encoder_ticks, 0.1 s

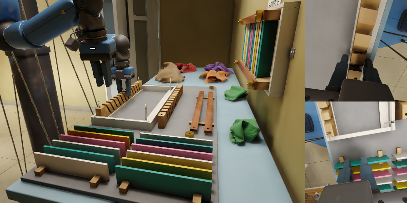R joints 1 -12 123 9 -110 -89, 349 -189 189, 0 14 -99, 100 2 1, 18. L joints -30 -19 106 0 -87 -60, 279 99 63, 0 0 -100, -100 0 0, 32. Torso joints 831. Base. Camera 667 -728 328, -28 90 -32, 96 28 -3
2061,1908,3447,2148,792,1035,18,1703,1832,3253,2049,1057,1369,32,831,0,0,2048

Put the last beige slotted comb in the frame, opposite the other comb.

2061,1907,3448,2148,792,1035,18,1703,1830,3266,2049,1046,1370,37,831,0,0,2048
